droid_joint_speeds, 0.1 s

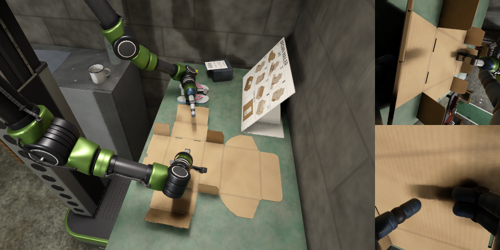R joints -4 9 61 64 -77 75, 488 -45 12, 0 36 -93, -1 -93 -36, 38, tips 0 -29 130, 12 26 130, -12 26 130. L joints 30 13 43 88 -106 57, 474 197 69, 22 -81 -54, 14 -52 84, 117, tips 0 67 145, 12 -66 147, -12 -67 146. Torso joints 786. Base. Camera 577 -500 804, -12 65 -75, 99 17 0

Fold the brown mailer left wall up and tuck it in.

[0.00, 0.00, 0.01, 0.00, 0.00, 0.00, 0.68, 0.000, 0.000, 0.000, 0.000, 0.011, 0.012, 0.000, 0.000, 0.000, -0.07, -0.17, 0.37, 0.27, -0.04, 0.28, 0.04, 0.000, 0.000, 0.000, 0.000, 0.000, 0.000, 0.000, 0.000, 0.000, -0.001, 0.000, 0.000, 0.00]
